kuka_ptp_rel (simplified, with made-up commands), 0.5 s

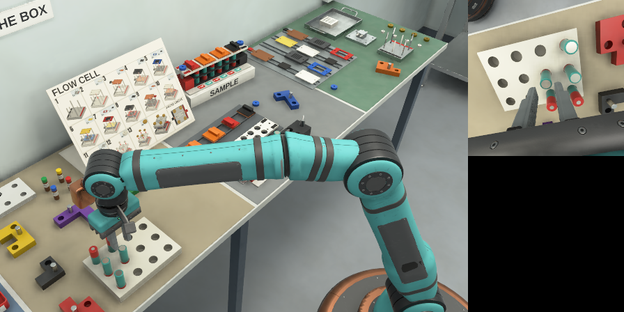R joints -62 21 76 0 83 44, 446 714 107, 0 0 -100, -30 95 0, 27. Camera -273 859 1030, 62 -39 -68, -51 -86 3

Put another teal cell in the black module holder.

PTP_REL {A1 0.00, A2 0.31, A3 3.75, A4 0.00, A5 -4.07, A6 0.01}
